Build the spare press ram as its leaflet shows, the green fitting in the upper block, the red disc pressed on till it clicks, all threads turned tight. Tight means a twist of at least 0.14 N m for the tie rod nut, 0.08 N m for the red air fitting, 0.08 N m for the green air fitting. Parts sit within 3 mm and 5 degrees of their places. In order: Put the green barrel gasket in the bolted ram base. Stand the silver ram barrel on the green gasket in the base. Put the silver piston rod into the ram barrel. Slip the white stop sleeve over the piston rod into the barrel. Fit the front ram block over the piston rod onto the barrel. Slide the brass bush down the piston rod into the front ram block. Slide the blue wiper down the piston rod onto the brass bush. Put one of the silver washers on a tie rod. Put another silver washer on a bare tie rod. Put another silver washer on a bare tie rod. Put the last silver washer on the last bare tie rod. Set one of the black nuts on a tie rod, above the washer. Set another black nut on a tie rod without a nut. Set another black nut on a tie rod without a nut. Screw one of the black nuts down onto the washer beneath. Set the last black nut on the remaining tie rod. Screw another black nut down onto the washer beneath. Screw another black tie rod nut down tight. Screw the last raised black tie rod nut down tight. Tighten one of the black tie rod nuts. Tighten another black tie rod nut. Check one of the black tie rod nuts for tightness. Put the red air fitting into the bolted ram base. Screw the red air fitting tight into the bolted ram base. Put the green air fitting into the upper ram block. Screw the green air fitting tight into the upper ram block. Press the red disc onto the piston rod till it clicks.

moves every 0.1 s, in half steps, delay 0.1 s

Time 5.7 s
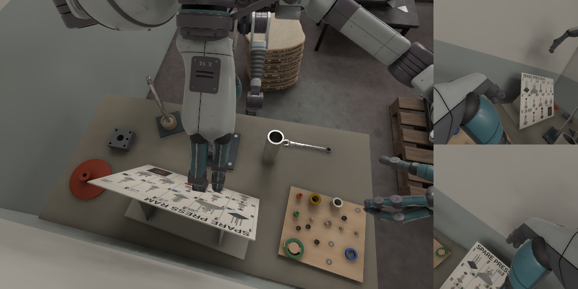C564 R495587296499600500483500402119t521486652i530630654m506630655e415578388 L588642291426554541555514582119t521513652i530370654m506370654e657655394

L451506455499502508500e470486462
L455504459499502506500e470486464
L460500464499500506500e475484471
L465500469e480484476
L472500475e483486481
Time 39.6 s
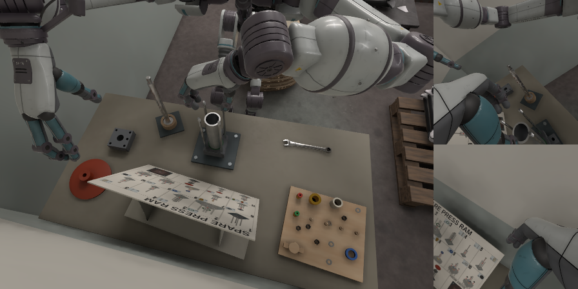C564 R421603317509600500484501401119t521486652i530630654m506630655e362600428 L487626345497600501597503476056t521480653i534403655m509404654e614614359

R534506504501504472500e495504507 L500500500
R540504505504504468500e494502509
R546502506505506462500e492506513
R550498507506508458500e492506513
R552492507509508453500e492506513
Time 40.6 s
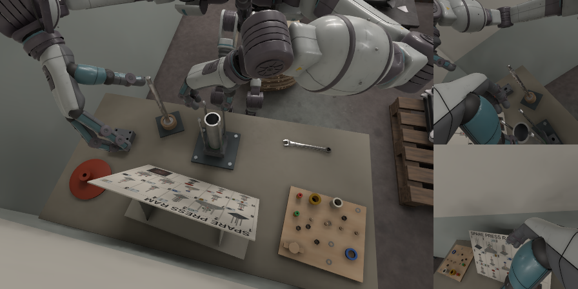C564 R449598322575566505480530407119t521486652i530630654m506630655e358602434 L487626345497600501597503476056t521480653i534403655m509404654e614613359

R539456509529518432500e488510520
R531448506533520429500e488508522
R522444504536522425500e488510522
R513442498541522422500e488510522
R497440493547522421500e488512522
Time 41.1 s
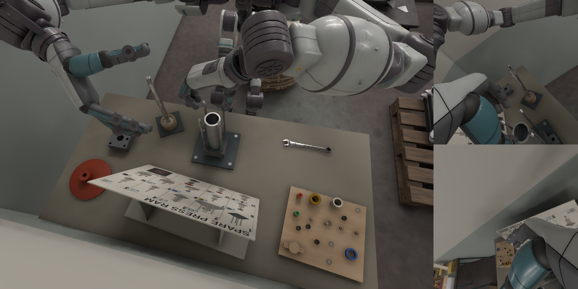C564 R459583323600509499493564423119t521486652i530630654m506630654e355604438 L487626345497600501597503476056t521480653i534403655m509404654e614614359

R484440487551522420500e487512524
R469446478554522416500e487512526
R456452472558522415500e487512528
R445462468562522416500e487514528
R433472464562520414500e489510525
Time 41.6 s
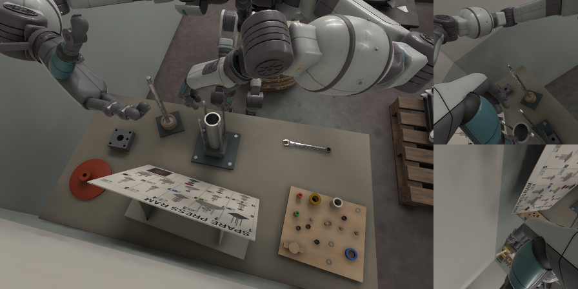C564 R452566317579448468537583458119t521486652i530630654m506630654e353607444 L487626345497600501597503476056t521480653i534403655m509404654e614614359

R426478462561520411500e489510525
R420484461559522411500e489510526
R423482468552524416500e492508521
R433478476540526426500e495502515
R442478485532528437500
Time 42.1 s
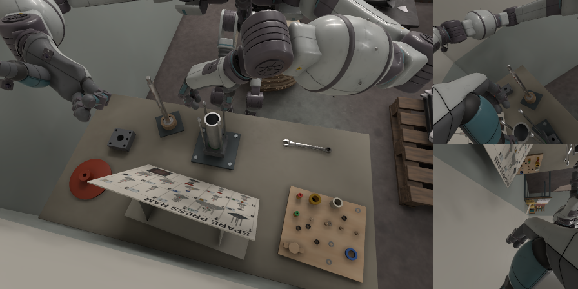C564 R430560305519436426586548481119t521486652i530630654m506630654e350609451 L487626345497600501597503476056t521480653i534403655m509404654e614613359

R448484493530528445500
R451498499530528446500
R455510504531528451500e499498506
R460526507535526453500e499500504
R463536514537526454500
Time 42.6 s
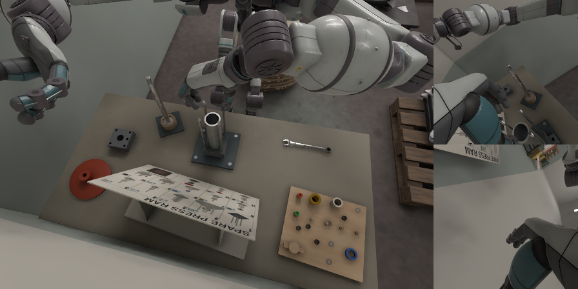C564 R415560304472461412593510466119t521486652i530630654m506630654e349609453 L487626345497600501597503476056t521480653i534403655m509404654e614613359

R467550516539524452500
R472554519542522449500
R478560518546520445500
R487558516547518443500e504492489
R497554516546514445500e505494485
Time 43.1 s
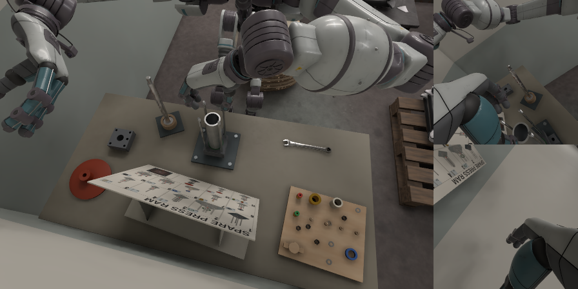C564 R406576308448514415583485447119t521486652i530630654m506630654e349607455 L487626345497600501597503476056t521480653i534403655m509404654e614614359

R507552519544512447500
R514548525544512449500
R519542530543512453500
R524536535542510457500
R528530538540508460500
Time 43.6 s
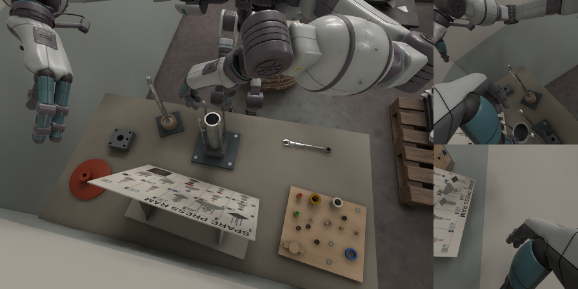C564 R409591315458565437567475430119t521486652i530630654m506630654e350606451 L487626345497600501597503476056t521480653i534403655m509404654e614613359

R531526542539508464500
R533522545538506468500
R531516544536506472500
R529512544533506474500
R529508544533504477500
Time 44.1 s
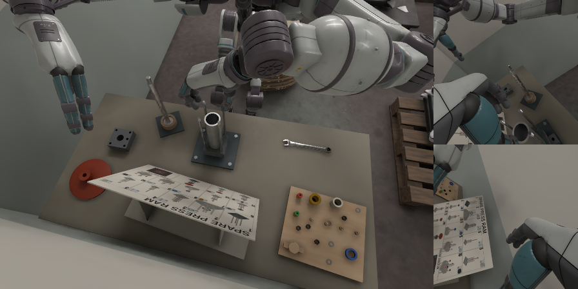C564 R418598328479591465555482419119t521486652i530630654m506630654e352604448 L487626345497600501597503476056t521480653i534403655m509404654e614613359

R527506541530502481500
R526502537528502483500
R522500535523502484500
R519498532521502487500
R513498529518500491500
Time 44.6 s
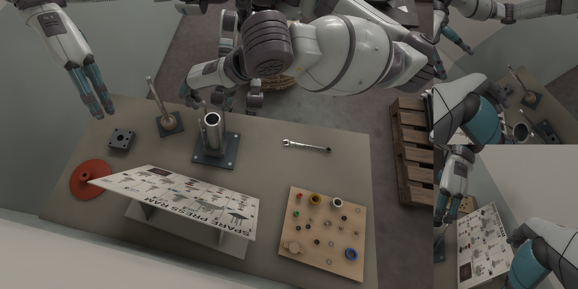C564 R425600339494599488551493414119t521486652i530630654m506630654e353602446 L487626345497600501597503476056t521480653i534403655m509404654e614613359

R512498525516500493500
R509498518513500494500
R508498514509500496500
R505500507505500497500
R503500505
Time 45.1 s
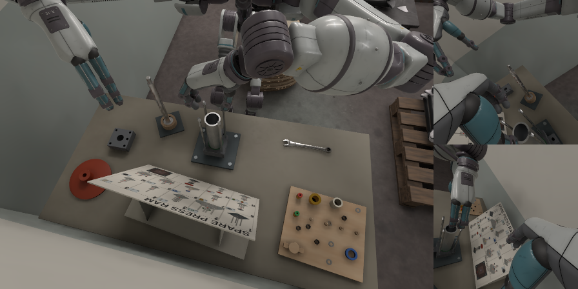C564 R428599345499600499551500414119t521486652i530630654m506630654e353601444 L487626345497600501597503476056t521480653i534403655m509404654e614613359

R500500502502500498500
hold
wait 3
Ri501500500m501500500
Ri503500500m502500500
Ri503500500m503500500
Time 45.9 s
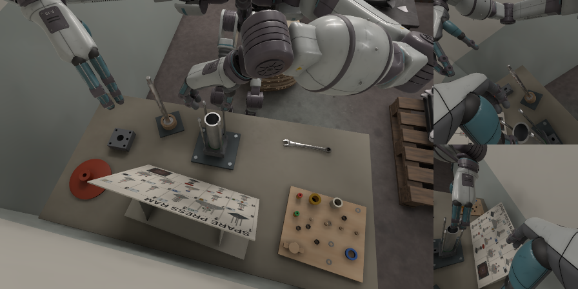C564 R428599345500600500551500414119t521486652i530630654m506630654e354602444 L487626345497600501597503476056t521480653i534403655m509404654e614613359

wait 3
Ri501500500
Ri501499501
R503504505500498500500t500503501i500494501m500496500 L509492496500498500500
R506510513498496500500t500507501i500490501m500493500 L525482488500492500500
R510518524498492500500t500510501i500490500m500490500 L549476478500482500500
